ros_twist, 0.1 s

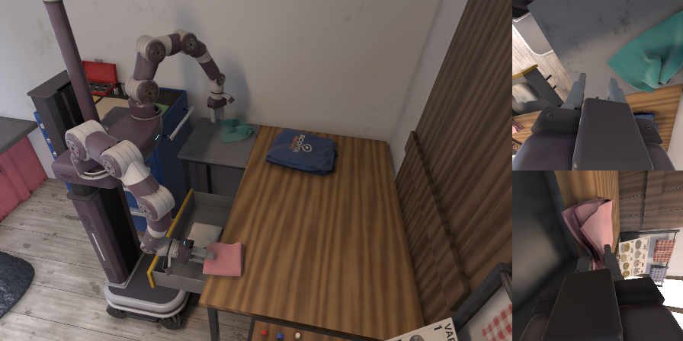R 447 -236 823, 95 11 -28, 28 3 96, 25. L 267 521 971, -3 -5 -100, 51 86 -6, 43. Base. Camera 721 -936 1865, -12 76 -64, 98 18 3

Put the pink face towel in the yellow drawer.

right_twist: {linear: {x: -0.004, y: 0.008, z: -0.017}, angular: {x: 0.00, y: 0.00, z: 0.00}}
right_gripper: {position: 0.022}
left_twist: {linear: {x: 0.000, y: 0.000, z: 0.000}, angular: {x: 0.00, y: 0.00, z: 0.00}}
left_gripper: {position: 0.043}
cmd_vel: {linear: {x: 0.000, y: 0.000}, angular: {z: 0.00}}
